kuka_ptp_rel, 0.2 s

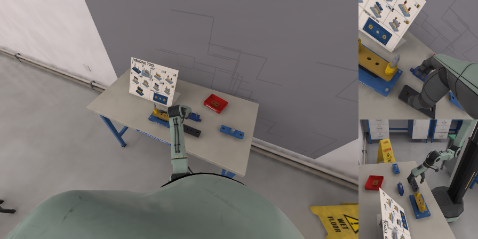R joints -34 17 89 -19 -74 31, 611 306 909, 1 0 -100, 100 7 1, 66, tips 19 13 148, 31 99 150, 8 99 150, -13 48 79. Torso joints 742. Base. Camera 94 36 1713, 51 29 -81, 49 -87 0

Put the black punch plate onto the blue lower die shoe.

PTP_REL {A1 3.45, A2 -3.12, A3 2.56, A4 1.87, A5 1.56, A6 -3.12}
GRIP(66.9)
